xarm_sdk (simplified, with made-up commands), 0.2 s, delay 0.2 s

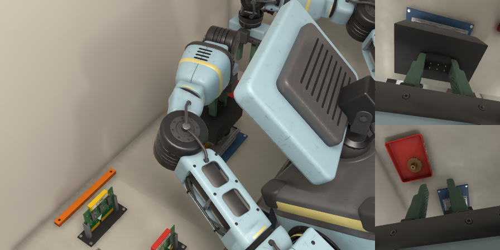R 585 -266 191, 0 0 -100, -99 -16 0, 32. L 520 -67 162, 0 -1 -100, 16 -99 1, 39. Base. Camera -37 641 964, 49 -52 -70, -72 -69 1
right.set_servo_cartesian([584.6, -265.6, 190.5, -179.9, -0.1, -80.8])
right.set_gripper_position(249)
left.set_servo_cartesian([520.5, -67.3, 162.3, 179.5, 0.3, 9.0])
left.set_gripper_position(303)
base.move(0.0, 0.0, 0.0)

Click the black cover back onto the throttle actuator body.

left.set_servo_cartesian([520.3, -67.1, 119.5, 179.5, 0.3, 9.0])
left.set_gripper_position(0)
